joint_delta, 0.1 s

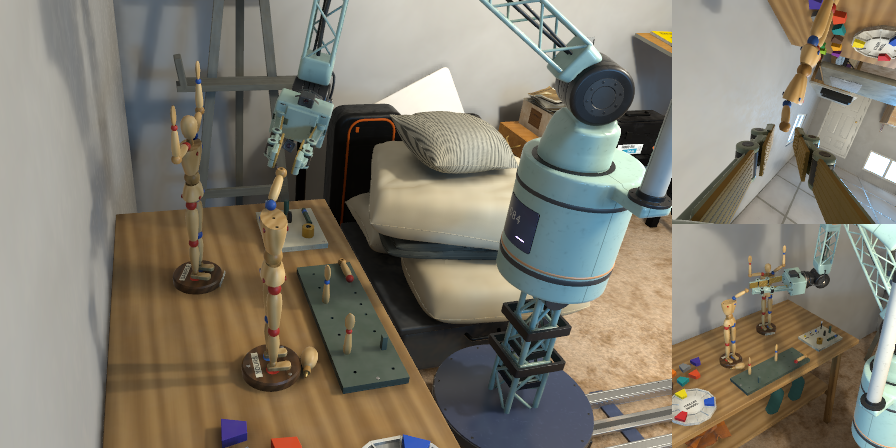R joints 19 50 120 92 88 -3, 769 106 414, 37 93 -3, -91 35 -23, 33. Torso joints 229. Camera 1000 1130 889, -27 -82 -50, -96 28 7

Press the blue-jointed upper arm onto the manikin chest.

R501495490477493486503
